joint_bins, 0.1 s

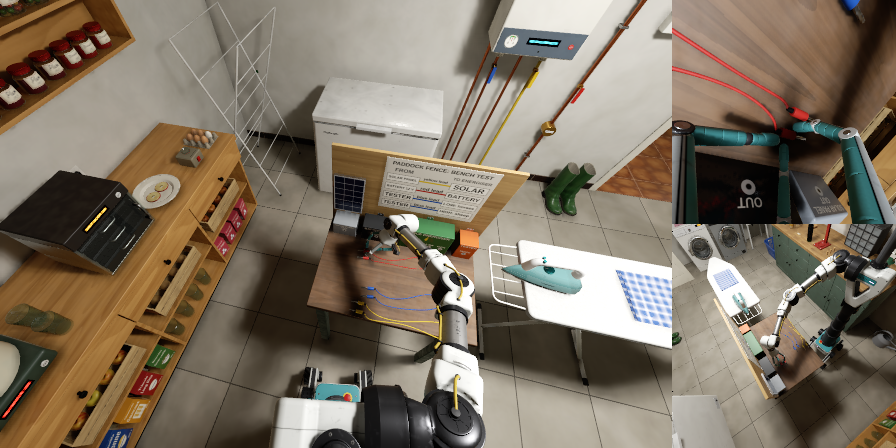R joints 64 24 -81 51 97 -61 -67, 697 -125 817, 3 44 -90, 8 89 44, 25, tips 0 -13 167, 19 11 199, -19 11 199. Torso joints 488. Base. Camera 50 -3 2001, 56 3 -83, 6 -100 0

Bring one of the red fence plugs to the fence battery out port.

128 128 128 127 128 128 127 37 128 128 128 128 128 128 128 128 128 128 128 128 128
